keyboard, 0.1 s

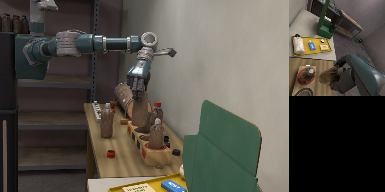R 4 241 1186, 0 100 1, -32 1 -95, 45, tips 15 16 124, 24 77 125, 7 76 125, -10 42 56, -22 41 51. Base. Camera 489, 1 20 98, 100 -7 0

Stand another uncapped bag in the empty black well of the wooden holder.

> d11 f4 w17 q2 x15
